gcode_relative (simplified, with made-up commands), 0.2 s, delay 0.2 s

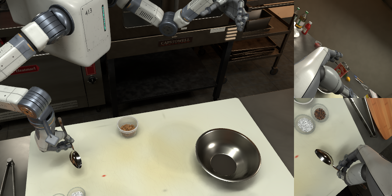R 253 -374 100, 21 64 -74, -45 -61 -66, 0, tips 16 39 124, 24 51 125, 6 52 124, -10 42 57, -22 42 51. L 530 82 392, -10 -99 -13, -99 12 -11, 96, tips 15 12 123, 21 -106 124, 4 -106 125, -13 -107 122, -28 -104 102. Camera 718 -714 785, -35 64 -69, 87 50 1

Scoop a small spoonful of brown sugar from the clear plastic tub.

T1 G91 G1 X10.4 Y30.5 Z15.0 A8.3 B4.9 C-3.0 S0.0
